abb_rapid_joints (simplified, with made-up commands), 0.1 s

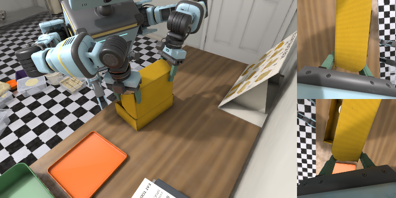R joints 139 23 -88 70 -71 99 -81, 597 -124 174, -7 14 -99, 76 65 4, 68. L joints 143 28 -92 88 112 -82 152, 555 71 174, 3 -28 -96, -100 -3 -3, 60. Torso joints 296. Base. Camera 1070 -312 642, -63 36 -69, 53 85 -4
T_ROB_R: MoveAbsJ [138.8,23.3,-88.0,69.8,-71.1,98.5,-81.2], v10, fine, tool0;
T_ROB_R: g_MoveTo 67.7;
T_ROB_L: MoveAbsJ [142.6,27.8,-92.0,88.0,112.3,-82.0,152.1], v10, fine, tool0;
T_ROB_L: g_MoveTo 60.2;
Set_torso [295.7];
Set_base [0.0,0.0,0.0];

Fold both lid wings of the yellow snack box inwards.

T_ROB_R: MoveAbsJ [138.8,23.1,-88.0,69.6,-71.1,98.6,-81.1], v10, fine, tool0;
T_ROB_R: g_MoveTo 63.4;
T_ROB_L: MoveAbsJ [142.9,27.9,-92.2,88.9,111.7,-80.8,156.4], v40, fine, tool0;
T_ROB_L: g_MoveTo 54.5;
Set_base [0.0,-0.2,0.0];
